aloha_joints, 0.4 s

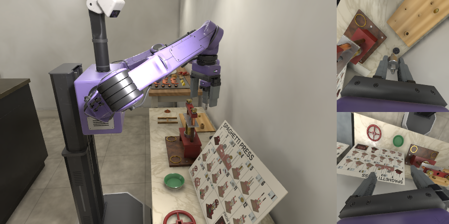R joints 148 59 61 99 -6 -138 66, 439 -311 411, 0 0 -100, -41 91 0, 94. L joints 115 18 66 70 -31 -101 20, 587 89 243, 0 0 -100, 83 55 0, 29. Torso joints 709. Base. Camera 229 -991 673, 12 90 -41, 99 -12 1
[2.003, 0.309, 1.147, 1.218, -0.543, -1.765, 0.356, 0.31, 2.589, 1.026, 1.056, 1.723, -0.113, -2.407, 1.145, 1.00, 0.709, 0.000, 0.000, 0.000]

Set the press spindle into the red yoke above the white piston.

[2.211, 0.143, 1.064, 1.236, -0.290, -1.770, 1.023, 0.00, 2.590, 1.025, 1.056, 1.722, -0.111, -2.408, 1.146, 1.00, 0.709, 0.000, 0.000, 0.000]
